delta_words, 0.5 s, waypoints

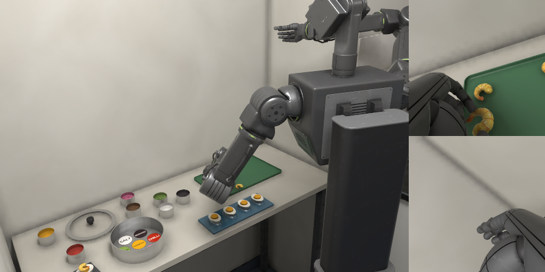R 274 216 1468, -94 2 33, 33 25 91, 81, tips 13 -10 103, 18 89 104, 3 90 105, -11 90 102, -24 88 86. L 0 837 1409, 16 96 24, 83 0 -57, 14, tips 14 -20 91, 14 -57 92, 6 -36 55, -8 -34 50, -18 -33 45. Base. Camera 871, -2 40 91, 100 6 0

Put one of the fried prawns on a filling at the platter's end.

R left 1 L up 39 near 42 cw 25 close 14t500498499i500505499m500499498r499498498l500499499 B500500500
